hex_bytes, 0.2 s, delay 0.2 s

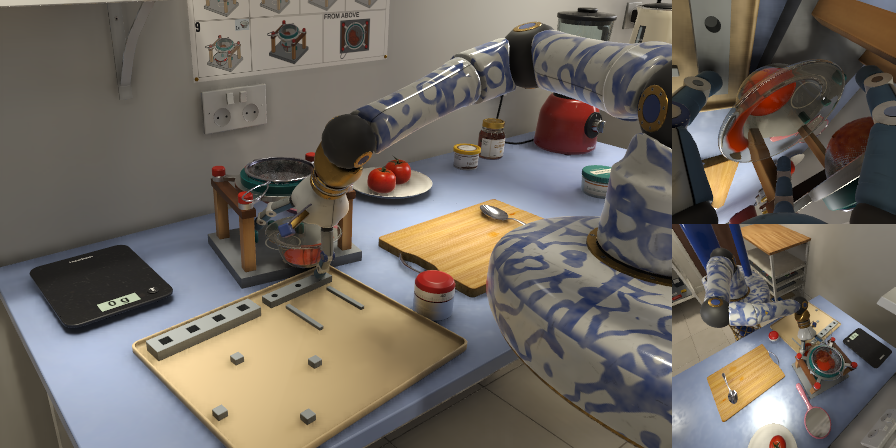R -47 454 944, -27 82 51, -38 -57 73, 135, tips 0 -71 147, 69 40 147, -66 38 147. Base. Camera 526, 1 42 91, 100 -1 0

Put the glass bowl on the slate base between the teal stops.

7FC7826F87DB7F18160C9800800800800800800800800800800800800
